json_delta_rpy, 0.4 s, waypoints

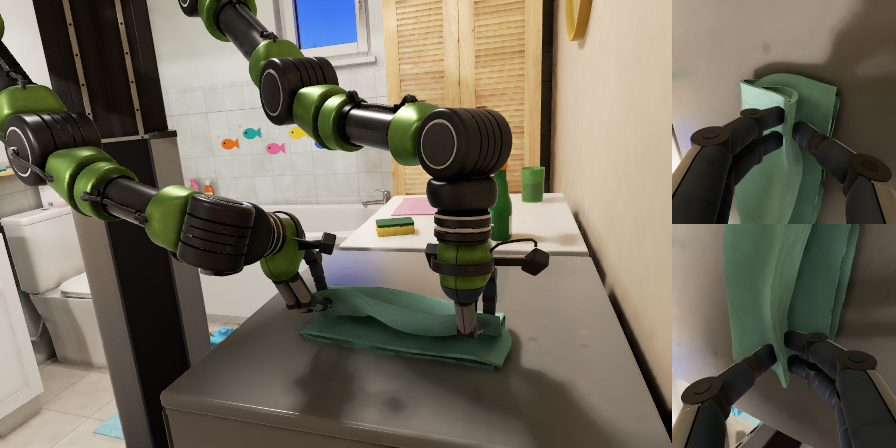R 495 225 914, -24 50 -83, 64 -56 -52, 3, tips 0 -13 147, 12 7 148, -12 8 148. L 675 370 913, -34 44 -83, 50 -66 -56, 4, tips 0 14 146, 12 -7 147, -12 -7 148. Camera 1120 -10 1191, -89 39 -25, 42 90 -9

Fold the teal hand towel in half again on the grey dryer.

{"right": {"position": {"x": 1.9, "y": -3.4, "z": -7.3}, "rotation": {"roll": 0.6, "pitch": 0.3, "yaw": 0.0}, "grip": 0.00, "thumb": {"thumb_x": 0.0, "thumb_y": 11.6, "thumb_z": -5.0}, "index": {"index_x": 0.0, "index_y": -8.7, "index_z": -3.7}, "middle": {"middle_x": 0.0, "middle_y": -8.9, "middle_z": -3.5}}, "left": {"position": {"x": 1.4, "y": -3.1, "z": -5.5}, "rotation": {"roll": -0.5, "pitch": -0.9, "yaw": 0.0}, "grip": 0.00, "thumb": {"thumb_x": 0.0, "thumb_y": -9.0, "thumb_z": -3.2}, "index": {"index_x": 0.0, "index_y": 7.6, "index_z": -3.3}, "middle": {"middle_x": 0.0, "middle_y": 7.3, "middle_z": -3.0}}}
